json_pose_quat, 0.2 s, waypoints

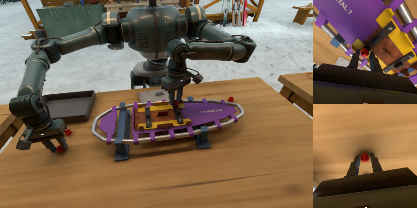R 539 -426 21, 0 0 -100, 14 -99 0, 32. L 434 43 108, 0 0 -100, 53 -85 0, 28. Base. Camera 917 -69 501, -77 5 -64, 10 99 -4
{"right": {"position": [0.539, -0.426, 0.021], "rotation": [0.001, -0.998, -0.070, -0.002], "gripper": 0.032}, "left": {"position": [0.434, 0.043, 0.108], "rotation": [0.002, -0.961, -0.275, 0.002], "gripper": 0.028}, "base": [0.000, 0.000, 0.000]}

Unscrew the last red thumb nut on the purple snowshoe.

{"left": {"rotation": [0.002, -1.000, -0.021, 0.001]}}
